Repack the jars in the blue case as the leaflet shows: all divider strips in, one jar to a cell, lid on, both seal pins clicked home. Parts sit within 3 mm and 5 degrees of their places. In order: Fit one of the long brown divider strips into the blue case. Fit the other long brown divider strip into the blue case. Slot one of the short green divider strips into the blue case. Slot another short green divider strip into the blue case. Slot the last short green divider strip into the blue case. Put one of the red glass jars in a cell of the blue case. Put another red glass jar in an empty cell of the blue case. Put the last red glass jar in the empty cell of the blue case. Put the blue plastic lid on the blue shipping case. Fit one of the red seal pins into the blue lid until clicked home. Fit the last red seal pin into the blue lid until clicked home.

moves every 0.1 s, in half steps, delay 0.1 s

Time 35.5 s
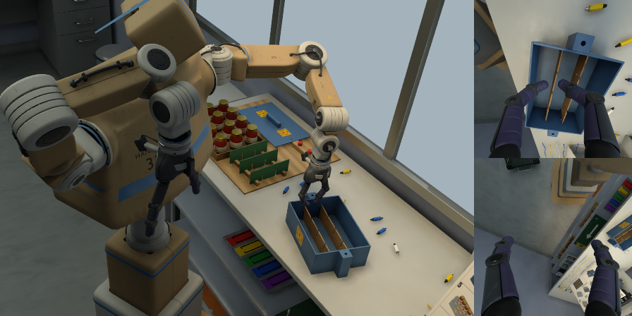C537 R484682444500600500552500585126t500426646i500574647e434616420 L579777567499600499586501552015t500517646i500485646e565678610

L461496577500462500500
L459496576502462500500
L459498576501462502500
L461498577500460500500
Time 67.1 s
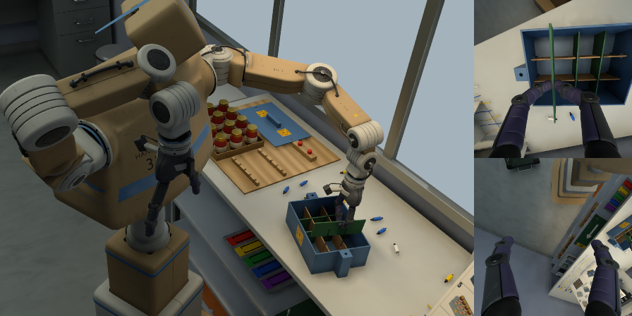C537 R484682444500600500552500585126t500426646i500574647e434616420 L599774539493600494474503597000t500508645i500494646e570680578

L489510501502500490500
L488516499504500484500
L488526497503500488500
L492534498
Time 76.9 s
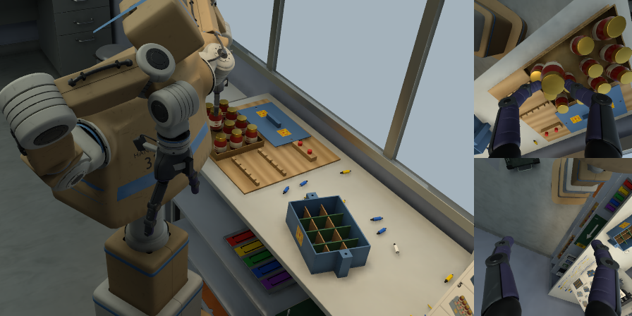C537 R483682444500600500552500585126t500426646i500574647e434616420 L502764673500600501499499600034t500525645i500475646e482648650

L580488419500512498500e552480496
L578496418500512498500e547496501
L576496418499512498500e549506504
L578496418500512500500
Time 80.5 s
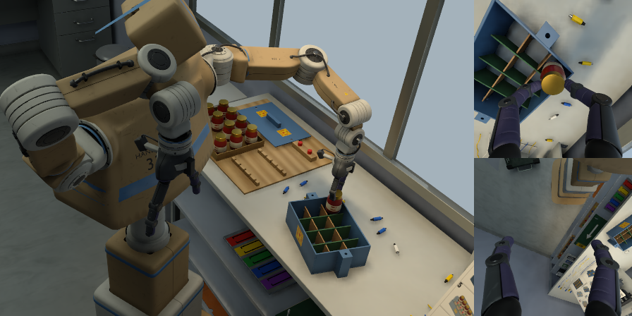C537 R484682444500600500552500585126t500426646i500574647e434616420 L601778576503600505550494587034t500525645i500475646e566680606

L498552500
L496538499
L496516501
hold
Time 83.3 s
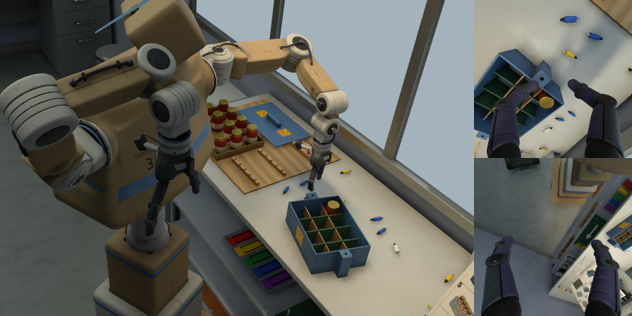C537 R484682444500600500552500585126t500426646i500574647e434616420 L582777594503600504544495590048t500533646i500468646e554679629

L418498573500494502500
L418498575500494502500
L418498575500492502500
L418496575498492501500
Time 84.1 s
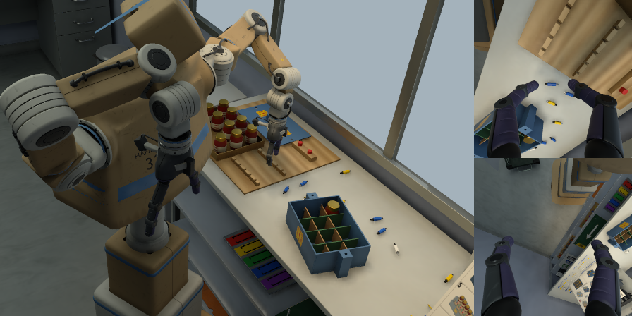C537 R484682444500600500552500585126t500426646i500574647e434616420 L550778623502600502536497593048t500533646i500468646e523674651

L418496573500492500500e403476519
L416498574500494500500e398474512
L417498576498494500500e400474504
L418498575498492500500e412474497
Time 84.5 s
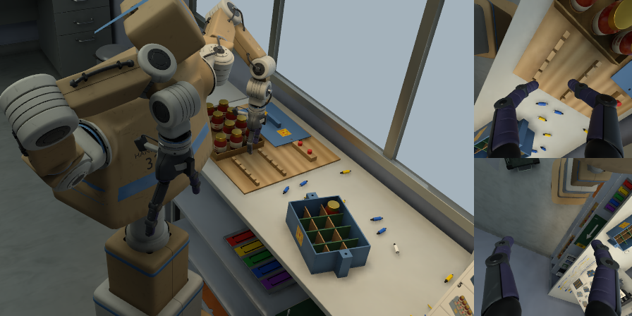C537 R484682444500600500552500585126t500426646i500574647e434616420 L532778640501600502530498595048t500533646i500468646e497667656

L418498575500492502500e419478493
L421498571500494502500e431480489
L418496573498492500500e450470488
L426496568500492500500e476464490
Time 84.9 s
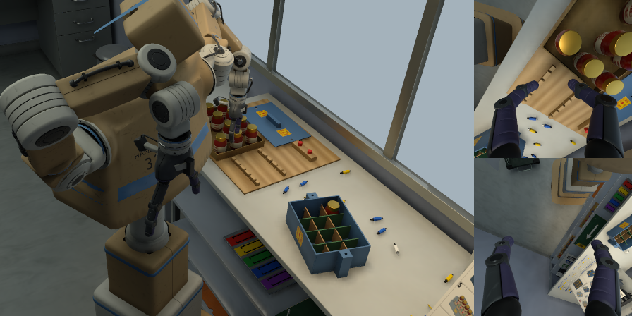C537 R484682444500600500552500585126t500426646i500574647e435616420 L515778656501600500525500597048t500533646i500468646e483662653

L442496554e491474494
L460498536500498500500e499484496
L479496518e497494497
Le496500499
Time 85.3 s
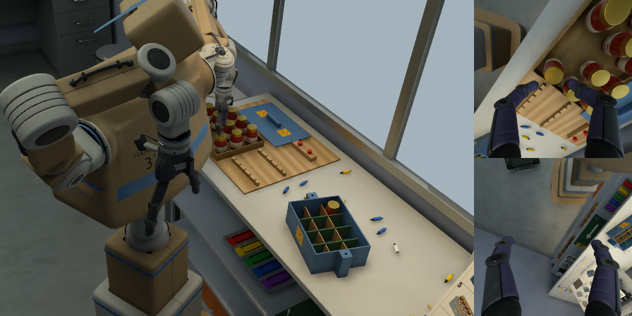C537 R484682444500600500552500585126t500426646i500574647e435616420 L506778664501600500523500597048t500533646i500468646e482658652

L497496497
hold
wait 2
L500498500
L502500499
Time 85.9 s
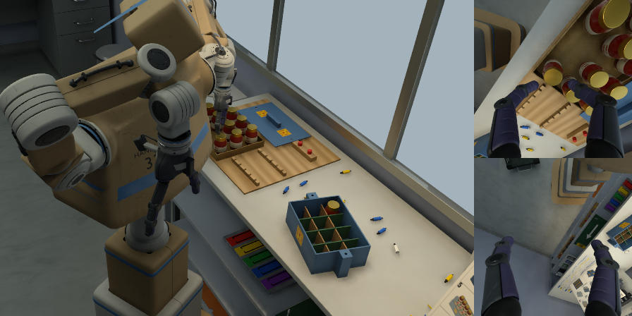C537 R484682444500600500552500585126t500426646i500574647e435616420 L506777664501600500523500597048t500533646i500468646e481658652

hold
hold
hold
L498516500500498500500
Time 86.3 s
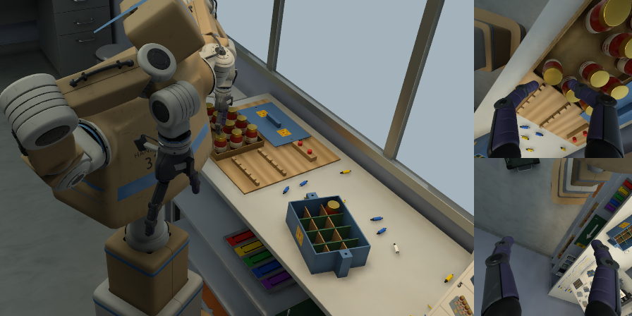C537 R484682444500600500552500585126t500426646i500574647e435616420 L506778664501600500523500597048t500533646i500468646e482659653

L500536500
L502542500
L500534500
L498518500
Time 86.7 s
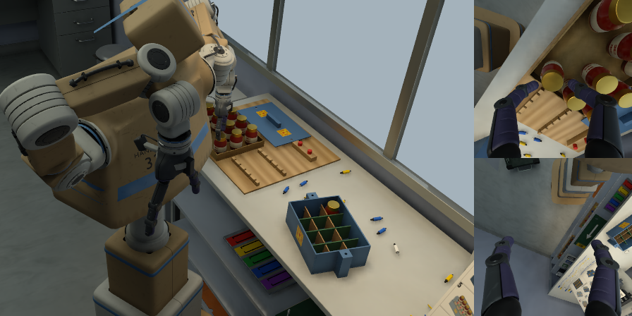C537 R484682444500600500552500585126t500426646i500574647e435616420 L507786664500600500522500598048t500533646i500468646e483666654

hold
L497498497
Lt500496500i500504500
hold
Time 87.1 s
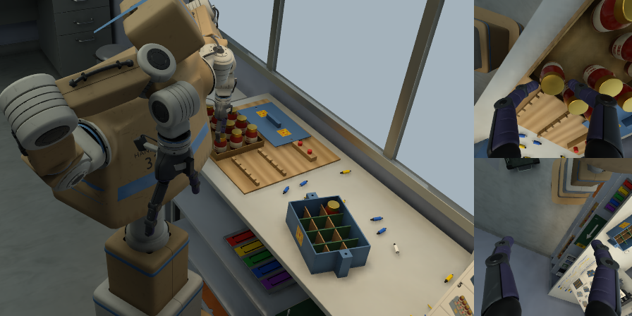C537 R484682444500600500552500585126t500426646i500574647e434616420 L506787664501600500522500598048t500533646i500468646e483666654

Lt500496500i500504500
Lt500496500i500504500
Lt500496500i500504500
Lt500496500i500504500
Lt500501500i500500501
Lt500495499i500509498
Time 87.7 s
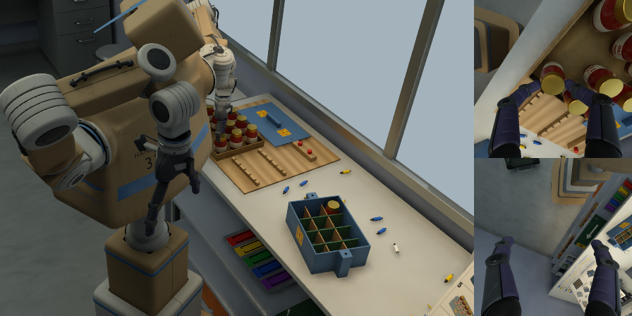C537 R484682444500600500552500585126t500426646i500574647e435616420 L506787664500600500522500598034t500526645i500475646e483666654

Lt500489496i500518494
Lt500483495i500525491
Li500523492
Lt500484495i500524492
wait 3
L498460500
L500422498
L507398489e513404481
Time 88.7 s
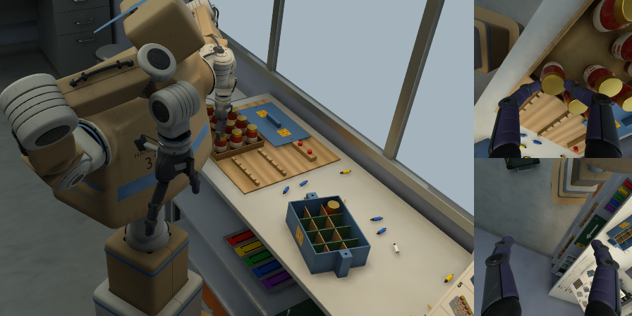C537 R484682444500600500552500585126t500426646i500574647e434616420 L506782665500600500522499598034t500525645i500475646e482660653

L520394476e539392475
L545418451e568410475
L565452429
L578478416498498501500
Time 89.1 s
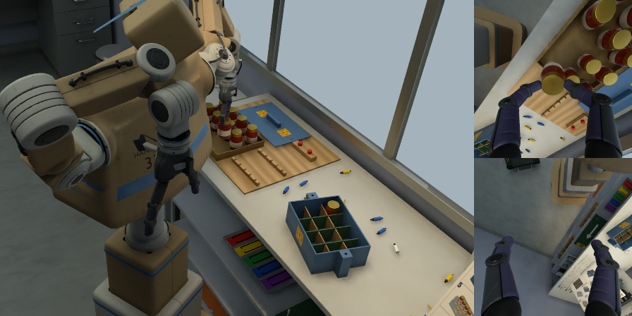C537 R483682444500600500552500585126t500426646i500574647e435616420 L513764658500600501522499598034t500525645i500475646e493642649

L578490416
L579496412
L577496414
L579496412
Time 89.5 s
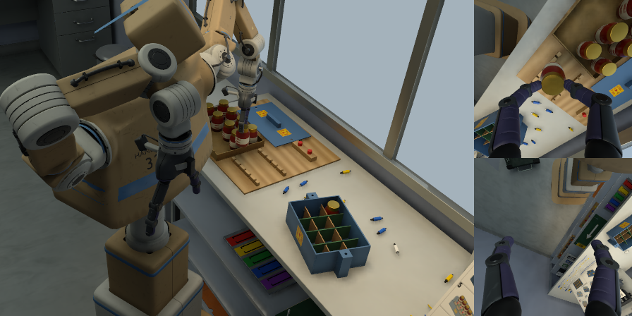C537 R484682444500600500552500585126t500426646i500574647e434616420 L530763641499600500521500598034t500525645i500475646e507644649

L581498415
L580498417e572554499
L579496414
L579496414
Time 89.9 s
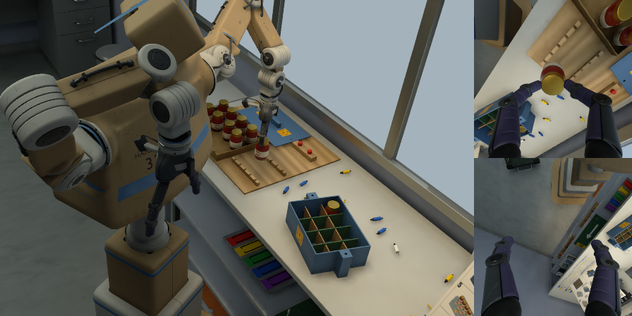C537 R484682444500600500552500585126t500426646i500574647e434616420 L545763625499600500521500598034t500525645i500475646e519651649

L579496414
L578498416500500498500
L576498418
L562496433
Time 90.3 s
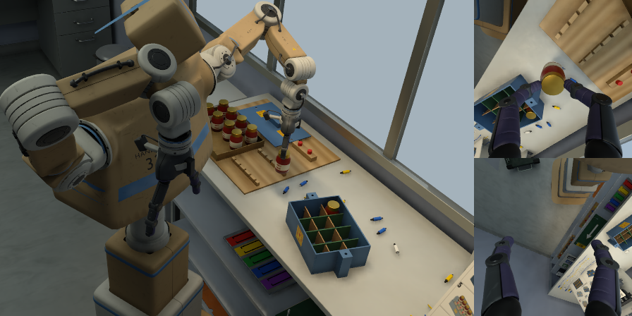C537 R484682444500600500552500585126t500426646i500574647e434616420 L564763606500600500521500598034t500525645i500475646e539672643

L543496451
L532496463e539530468
L529496464e540510464
L543496453e546506454
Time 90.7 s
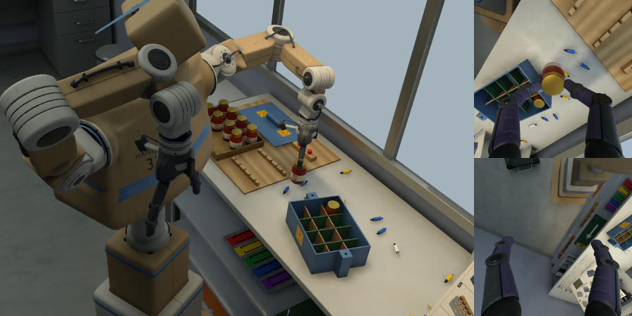C537 R484682444500600500552500585126t500426646i500574647e434616420 L573763597499600500521500598034t500525645i500475646e545679638

L558496438e559504434
L575496422e566502415
L581494415500498498500e565492405
L574496415e558484399
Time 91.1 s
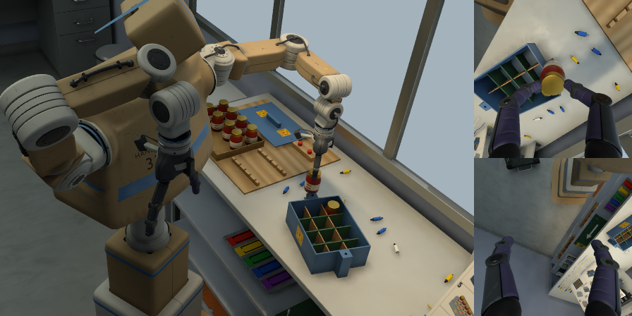C537 R484682444500600500552500585126t500426646i500574647e434616420 L588763582499600500521500598034t500525645i500475646e560680620

L574494417e549476395
L565494427e539476398
L550494446e524478417
L529494466e513488446
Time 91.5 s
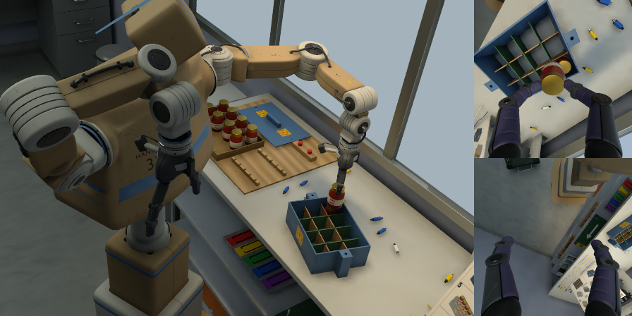C537 R484682444500600500552500585126t500426646i500574647e434616420 L603763566499600500520500598034t500525645i500475646e568675600

L512496486e509496473
L499498498
hold
hold
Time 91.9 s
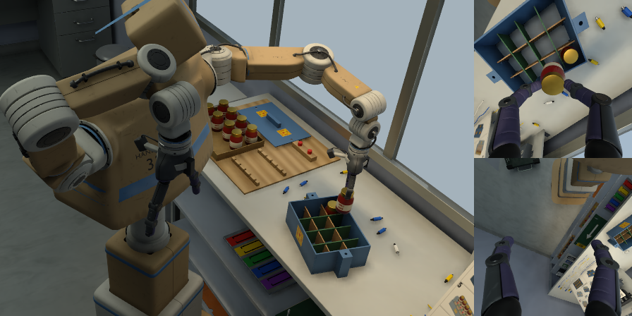C537 R484682444500600500552500585126t500426646i500574647e434616420 L606763564500600500520500598034t500525645i500475646e569674597

hold
hold
L494494499
hold
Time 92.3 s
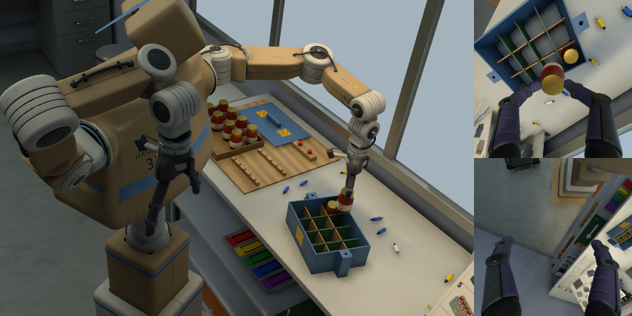C537 R484682444500600500552500585126t500426646i500574647e434616420 L606763563500600500520500598034t500525645i500475646e569674597

hold
hold
L494526501
L494554501
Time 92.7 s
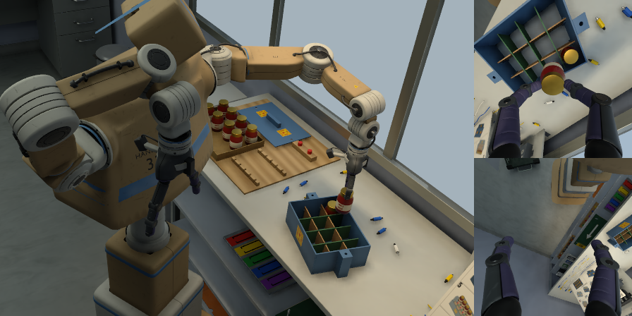C537 R484682444500600500552500585126t500426646i500574647e434616420 L605763564500600500520500598034t500525645i500475646e569674598

L494564501500500498500e502532484
L496558499e500528484
L496558499e501530478
L496562499
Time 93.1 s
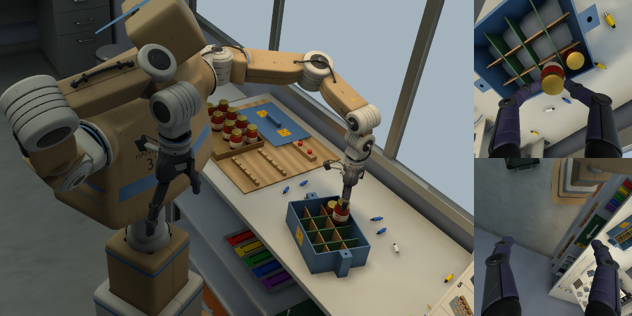C537 R484682444500600500552500585126t500426646i500574647e434616420 L605777563500600500520500598034t500525645i500475646e569682594

L496554501
L498538501
L498518500
L496502499
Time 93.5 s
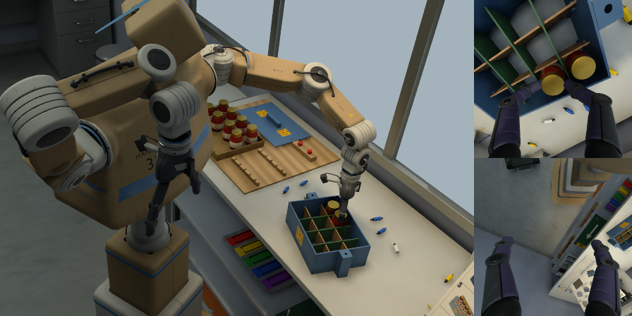C537 R484682444500600500552500585126t500426646i500574647e434616420 L605788564500600500520500598034t500525645i500475646e569688591

hold
hold
hold
hold
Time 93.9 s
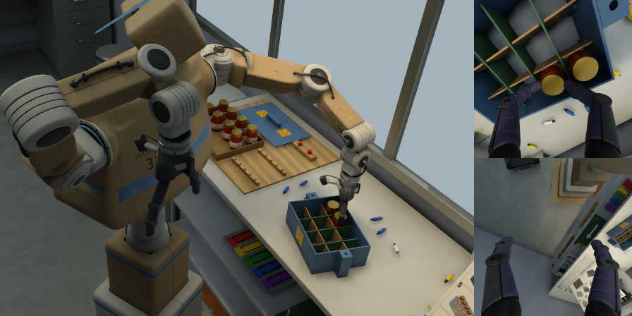C537 R484682444500600500552500585126t500426646i500574647e434616420 L605788563501600500520500598034t500525645i500475646e569688591

L498498500
L498502500t500488496i500518494
Lt500496499i500506499
Lt500501500i500499500
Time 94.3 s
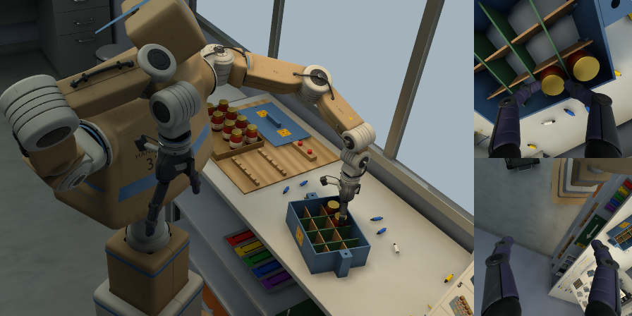C537 R484682444500600500552500585126t500426646i500574647e434616420 L605789563501600500520500598034t500525645i500475646e569688591

Lt500503500i500497500
Lt500503500i500497500
hold
L496492501i500498500
L493462504t500501500
L486432513t500504500i500496500
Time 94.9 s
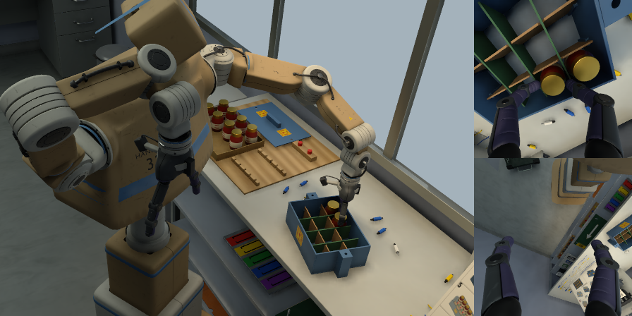C537 R484682444500600500552500585126t500426646i500574647e434616420 L605789563501600500520500598041t500529645i500471646e569688591

L465434541
L443458571
L431480588
L428492593500502502500
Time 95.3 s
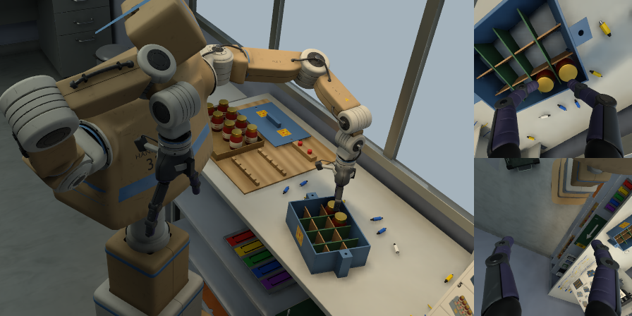C537 R484682444500600500552500585126t500426646i500574647e434616420 L597778574502600500520499598048t500533645i500468646e564680611

L426498593
L426498591
L426498593
L426496593
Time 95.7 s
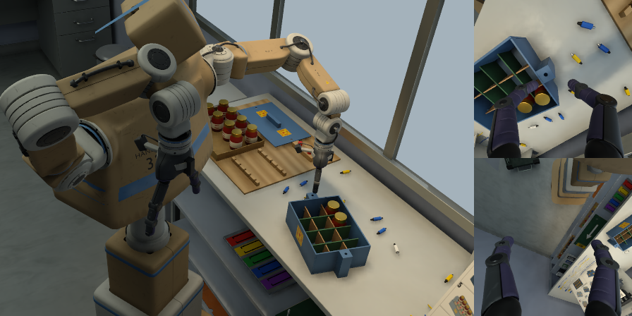C537 R484682444500600500552500585126t500426646i500574647e434616420 L583777593501600500521500598049t500533645i500468646e552679631

L428496593
L428498593
L428498591e416488558
Re503500505 L426498593e409490554
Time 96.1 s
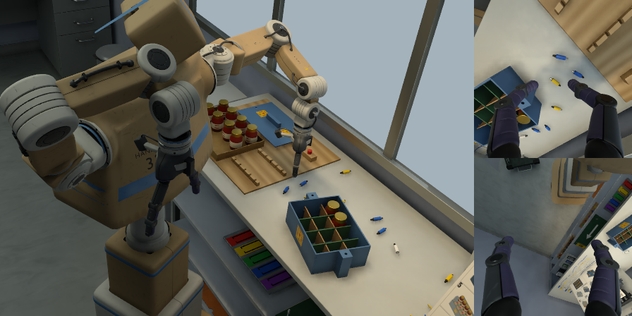C537 R484682444500600500552500585126t500426646i500574647e434616420 L570777610501600500521500598049t500533645i500468646e539677643

L429496590e405488544
L429496590e408486537
L426498593500502502500e411482527
L428498591e410480521
